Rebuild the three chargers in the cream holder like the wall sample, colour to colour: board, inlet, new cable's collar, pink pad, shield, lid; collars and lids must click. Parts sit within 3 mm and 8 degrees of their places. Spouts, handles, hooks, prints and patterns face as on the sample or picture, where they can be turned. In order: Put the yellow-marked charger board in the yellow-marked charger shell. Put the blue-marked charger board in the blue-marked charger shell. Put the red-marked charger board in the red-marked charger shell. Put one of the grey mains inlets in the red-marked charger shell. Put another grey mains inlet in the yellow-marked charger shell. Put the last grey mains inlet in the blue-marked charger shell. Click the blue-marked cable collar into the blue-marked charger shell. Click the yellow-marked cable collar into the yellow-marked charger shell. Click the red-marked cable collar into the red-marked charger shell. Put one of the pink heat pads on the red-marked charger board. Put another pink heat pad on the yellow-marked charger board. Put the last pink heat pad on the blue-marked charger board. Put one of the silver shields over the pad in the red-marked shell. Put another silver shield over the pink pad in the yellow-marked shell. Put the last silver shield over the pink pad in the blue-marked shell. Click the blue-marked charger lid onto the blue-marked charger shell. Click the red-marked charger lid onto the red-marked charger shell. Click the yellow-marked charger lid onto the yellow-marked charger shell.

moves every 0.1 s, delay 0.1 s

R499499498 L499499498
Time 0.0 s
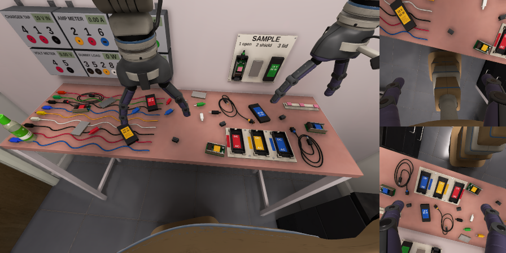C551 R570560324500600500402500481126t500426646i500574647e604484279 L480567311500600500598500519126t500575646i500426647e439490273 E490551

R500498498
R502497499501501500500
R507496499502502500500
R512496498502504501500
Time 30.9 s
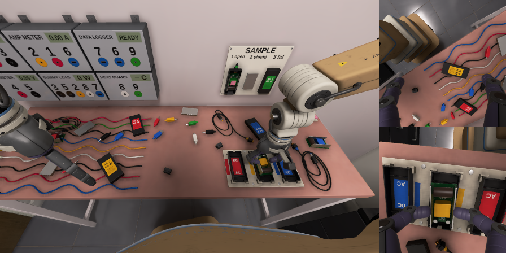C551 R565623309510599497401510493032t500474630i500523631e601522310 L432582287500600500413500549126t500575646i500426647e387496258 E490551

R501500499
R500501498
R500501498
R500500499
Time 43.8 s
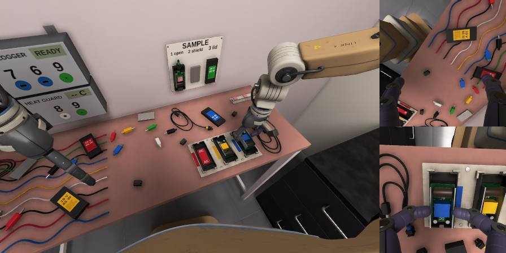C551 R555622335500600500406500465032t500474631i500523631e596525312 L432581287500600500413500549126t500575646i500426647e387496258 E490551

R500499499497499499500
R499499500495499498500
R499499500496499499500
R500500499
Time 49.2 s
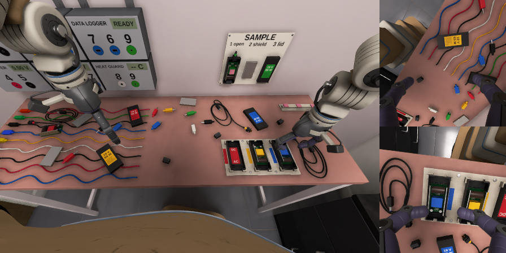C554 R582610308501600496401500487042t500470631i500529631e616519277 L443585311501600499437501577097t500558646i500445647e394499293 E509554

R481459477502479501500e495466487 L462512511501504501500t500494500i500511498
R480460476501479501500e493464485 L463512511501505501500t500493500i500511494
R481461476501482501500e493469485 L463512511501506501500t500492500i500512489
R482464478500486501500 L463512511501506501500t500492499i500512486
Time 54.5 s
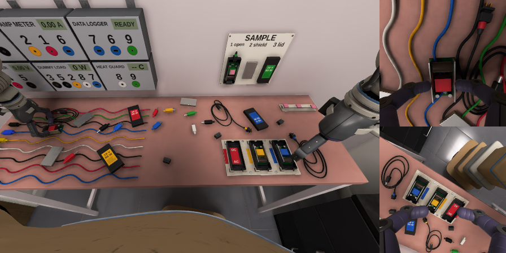C554 R569581292500600500415500448043t500470631i500529631e614496265 L356629338500600500476500597035t500527630i500476630e378538292 E509554

Li500505499
Lt500496499
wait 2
L502494498
L502488498
L501479498t500496499i500506498
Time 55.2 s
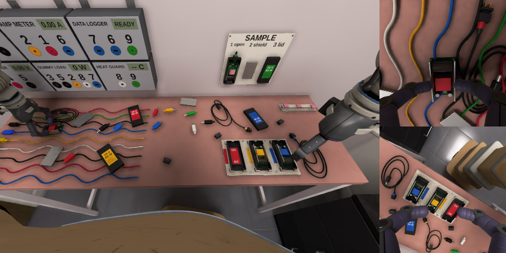C554 R569581292500600500415500448043t500470631i500529631e614496265 L357628338500600500477500597032t500525630i500476630e378537292 E509554

L501472498
L501468498t500495498i500508497
L501469498
L501476498t500494497i500509496
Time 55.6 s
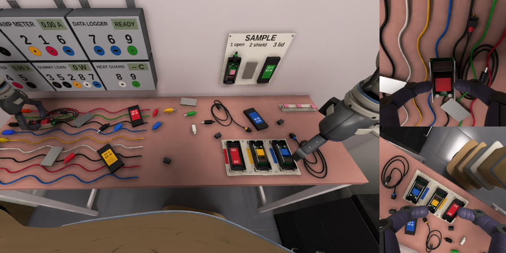C554 R569581292500600500415500448043t500470631i500529631e614496265 L356617338500600500476500597032t500525630i500477630e377532290 E509554

L502485498
L502492498
hold
hold
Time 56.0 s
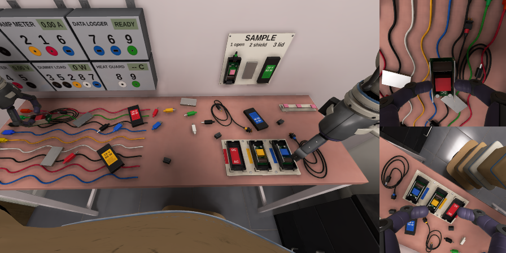C554 R569581292500600500415500448043t500470631i500529631e614496265 L356611338500600500476500597032t500525630i500477630e377529290 E509554

L501498498 B500499500
B500494500
B501483500
B502470499
B502458499
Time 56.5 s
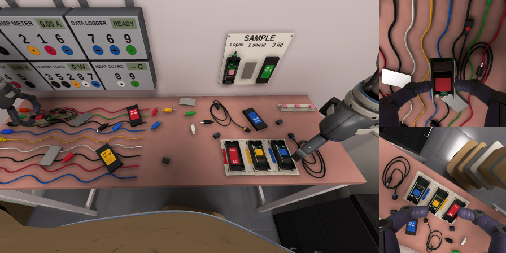C554 R570581292501600500415500448043t500470631i500529631e616496264 L357612338500600500476500597032t500525630i500477630e379529290 E509554

B502449500
B503443500
B503439499
B503436499
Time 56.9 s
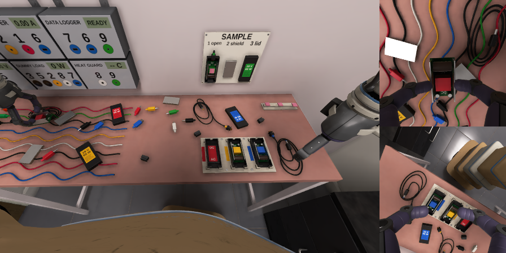C554 R570581292500600500415500448043t500470631i500529631e615496264 L357611338500600500476500597032t500525630i500477630e377529290 E509554

B503436500
B503439500
B503445499
B503453499
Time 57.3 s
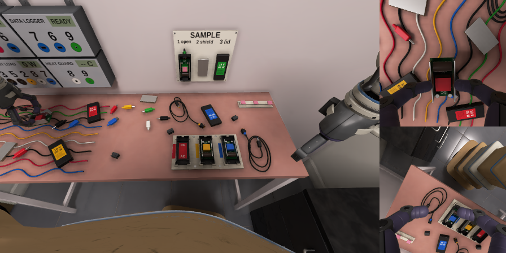C554 R569581292500600500415500448043t500470631i500529631e614496265 L356611338500600500477500597032t500525630i500477630e376529290 E509554

B502461500
B501472500
B501485500
hold
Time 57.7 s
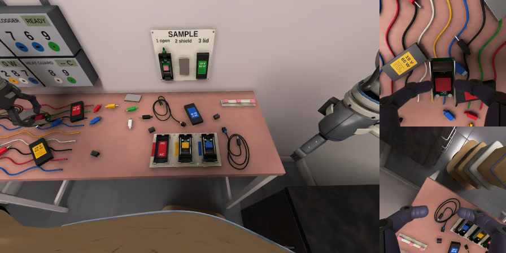C554 R568581292500600500415500448043t500470631i500529631e613496265 L356611338499600500476500597032t500525630i500477630e376529290 E509554

hold
hold
hold
hold
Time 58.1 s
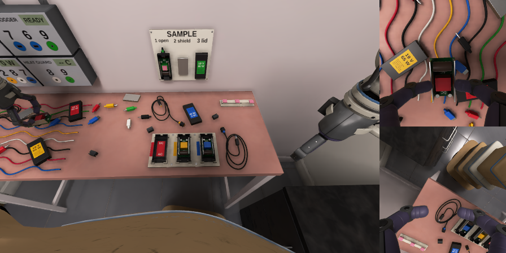C554 R569581292500600500415500448043t500470631i500529631e615496265 L356612338500600500476500597032t500525630i500477630e378529290 E509554

hold
hold
hold
L507498497500499500500
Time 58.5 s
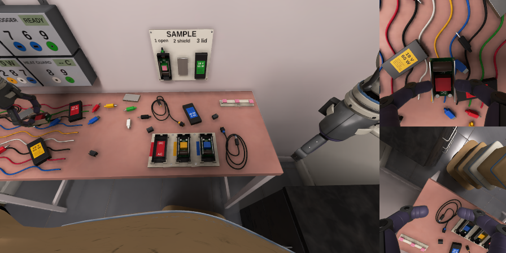C554 R569581292500600500415500448043t500470631i500529631e614496265 L356611338500600500476500597032t500525630i500477630e377529290 E509554

L516498496500497500500
L529499493500494500500
L540499490500491500500
L549499489500487500500e493499490
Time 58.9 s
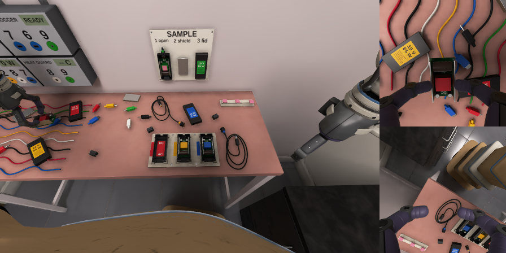C554 R569581292500600500415500448043t500470631i500529631e615496264 L363612337500600500472500596032t500525630i500477630e375529287 E509554

L553500489500484499500e497497495
L555501488500481499500e502497502
L555501488500479499500e506497508
L556501488500478499500e510493512
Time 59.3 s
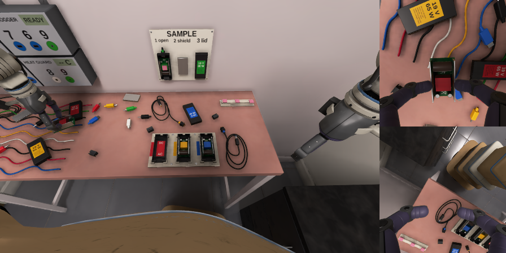C554 R569581292500600500415500448043t500470631i500529631e614496265 L384612333499600500451499587032t500525630i500477630e372528284 E509554

L556501488499477499500
L554501488499477499500
L554500489500478499500
L555501489500478499500e525495525
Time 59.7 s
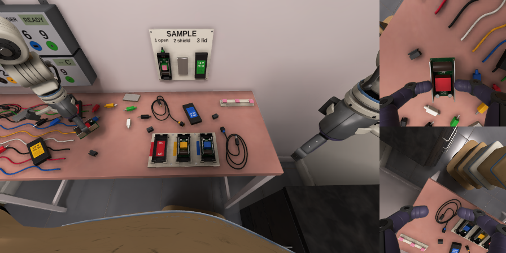C554 R569581292500600500415500448043t500470631i500529631e614496265 L407613329499600500425499566032t500525630i500477630e377526290 E509554

L556501488499477499500e531489527
L554501488499477499500e533492526
L554501489500477499500e534498525
L555501488500478499500e540500525
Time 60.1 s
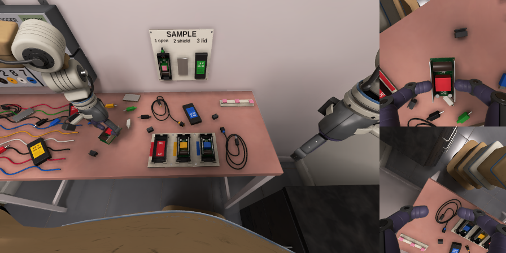C554 R569581292500600500415500448043t500470631i500529631e614496265 L430614325499600500407499538032t500525630i500477630e389523301 E509554

L553501489500480499500e542499522
L553501489500483499500e545502520
L552502489500486499500e546504517
L548506489500490499500
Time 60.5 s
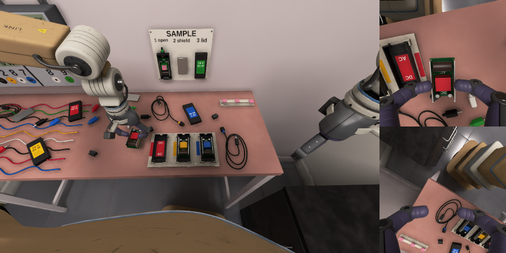C554 R569581292500600500415500448043t500470631i500529631e614496265 L454615321499600500400499509032t500525630i500477630e407523311 E509554

L541510491500493499500
L527511494500496499500
L513510496
hold
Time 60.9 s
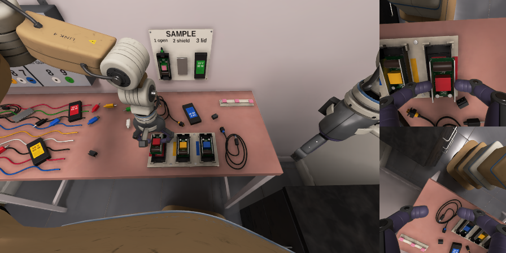C554 R569581292500600500415500448043t500470631i500529631e613496265 L471620317500600500400500497032t500525630i500477630e423527315 E509554

L500501499500500500500
hold
hold
hold
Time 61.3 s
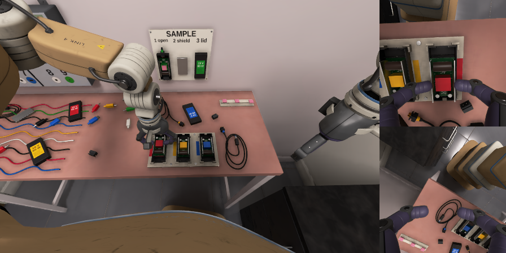C554 R569581292500600500415500448043t500470631i500529631e614496265 L473621317500600500400500497032t500525630i500477630e425528316 E509554

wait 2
L497499499
hold
L498499499
hold
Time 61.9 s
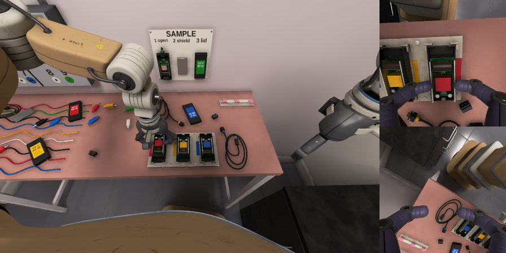C554 R569581292500600500415500448043t500470631i500529631e614496265 L472622317500600500400500497032t500525630i500477630e424528316 E509554

hold
L500499499497500500500
L500499499493499499500
L500500499
L500500499498500499500
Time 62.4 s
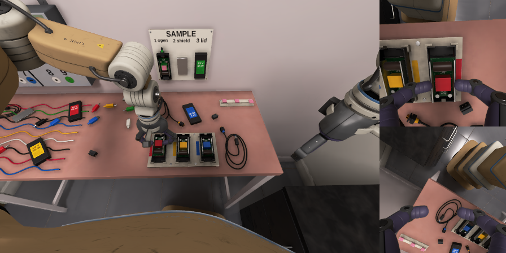C554 R569581292500600500415500448043t500470631i500529631e614496265 L472622317500600495400500497032t500525630i500477630e424529316 E509554

L500501499
L499501499
hold
hold
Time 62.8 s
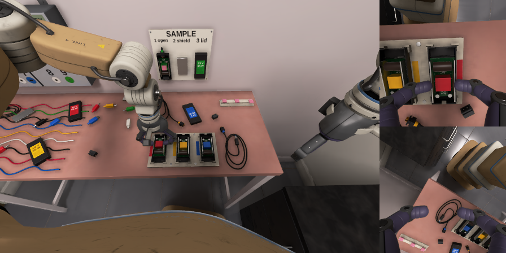C554 R569581292500600500415500448043t500470631i500529631e614496264 L472623317501600493400501497032t500525630i500477630e424530316 E509554

L500499499
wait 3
L499502499500500501500
L499505499499500501500
L499504499
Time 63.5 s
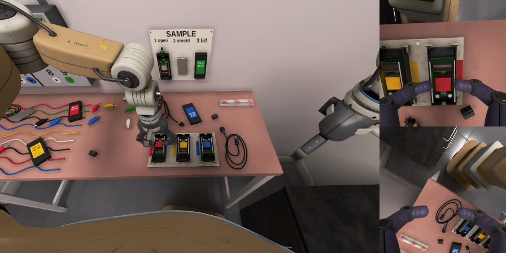C554 R569581292500600500415500448043t500470631i500529631e614496265 L472624317500600493400500497032t500525630i500477630e424530316 E509554

L499502499
L499502499
L499502499t500495498i500507498
Lt500498499i500502499
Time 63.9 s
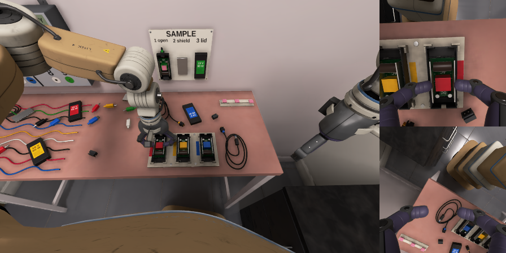C554 R569581292500600500415500448043t500470631i500529631e614496264 L472625317500600492400500497032t500525630i500477630e425531316 E509554

Lt500501500i500499500
Lt500504500i500497500
Lt500506501i500494500
Lt500505500
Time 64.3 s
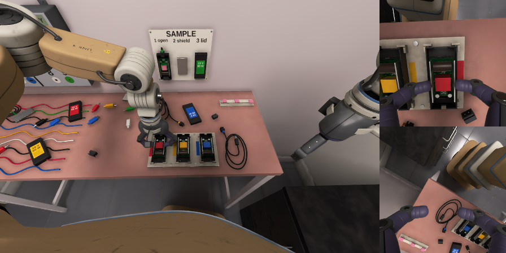C554 R569581292500600500415500448043t500470631i500529631e614496264 L472626317500600492400500497036t500527630i500475631e425532316 E509554

Lt500502500
hold
hold
hold
L500493499
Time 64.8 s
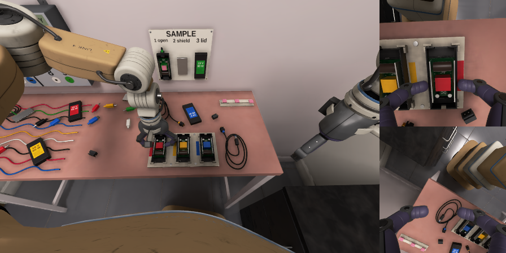C554 R569581292500600500415500448043t500470631i500529631e614496265 L472626317500600492400500497043t500531630i500470631e425532316 E509554

L499486501500499500500t500494500i500505500
L493479511501494500500
L486477522502487500500i500505500e488480496
L478484533503478501500t500498499i500502499e487480495
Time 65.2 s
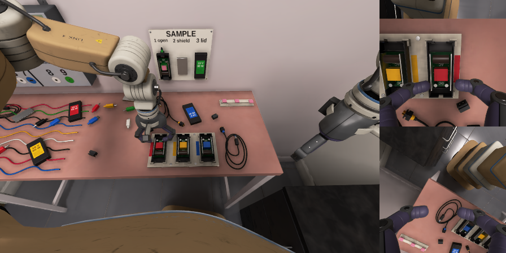C554 R569581292500600500415500448043t500470631i500529631e613496265 L470620321501600493400500490035t500525630i500474631e423529316 E509554

L474494539504471501500t500499500i500501500
L475507537504471501500t500500499i500503499
L480517529504477501500t500502500i500500501
L488518516503487501500t500499499i500504499
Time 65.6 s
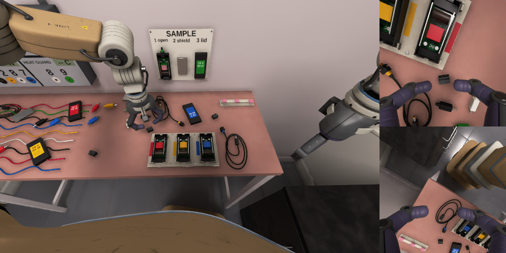C554 R569581292500600500415500448043t500470631i500529631e614496264 L460619337501600498412500453031t500524630i500476630e417525314 E509554

L496514505501495501500t500500501i500499500
L499507500
hold
L500499498501500500500
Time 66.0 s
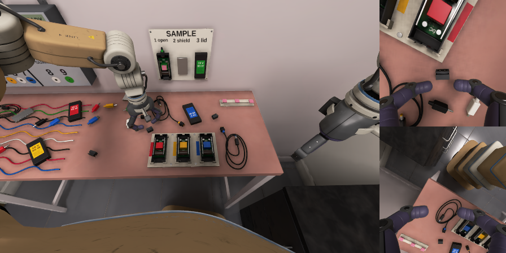C554 R569581291500600500415500448043t500470631i500529631e614496264 L458625340500600499416500446031t500525630i500476630e418530315 E509554

hold
hold
L499503499
L499507500500501500500
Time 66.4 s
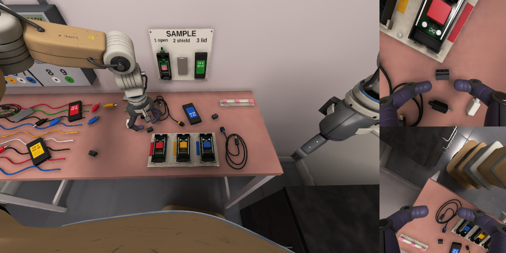C554 R569581291500600500415500448043t500470631i500529631e614496264 L458625340500600500416500446032t500525631i500476630e417530315 E509554

L500510499
L500510499
L499507499
L499505498
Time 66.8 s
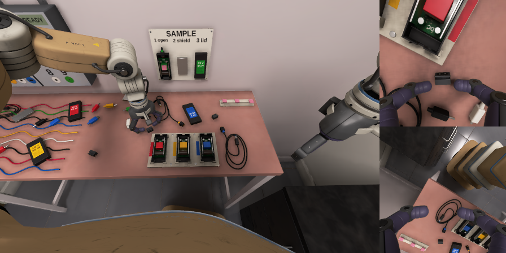C554 R569581291500600500415500448043t500470631i500529631e614496264 L458630340500600500416500446032t500525631i500476630e418533315 E509554

hold
hold
hold
Lt500495499i500505500
hold
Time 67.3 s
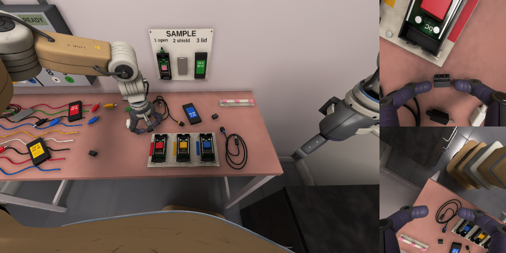C554 R569581291500600500415500448043t500470631i500529631e614496264 L458631340500600500416500446032t500525630i500476630e418534315 E509554

L500499499t500495500
Li500505500
Lt500498500i500505500
Lt500502500i500501500
Lt500500498i500503498
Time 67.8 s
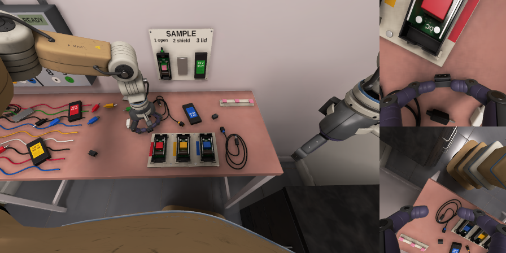C554 R569581291500600500415500448043t500470631i500529631e614496264 L458631340500600500416500446022t500520630i500482631e418534315 E509554

Lt500498498i500506497
Lt500496498i500506497
Lt500495499i500506498
Lt500496499i500504499
Lt500497499
hold
L500495499
